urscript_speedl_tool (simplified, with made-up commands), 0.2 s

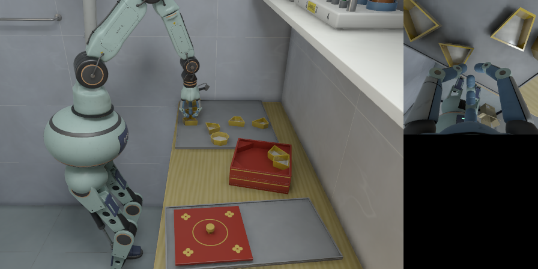R -46 694 1404, 1 100 8, 4 8 -100, 17, tips 0 -17 146, 15 8 146, -14 8 146. Base. Camera 773, 0 50 87, 100 -1 0

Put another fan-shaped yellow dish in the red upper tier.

speedl(in_tool([-0.037, -0.035, 0.056, 0.02, -0.02, 0.00]), a=5)
rq_move(224)
set_thumb([0.000, 0.000, 0.000])
set_index([0.000, 0.000, 0.000])
set_middle([0.000, 0.000, 0.000])
set_base([0.000, 0.000, 0.00])
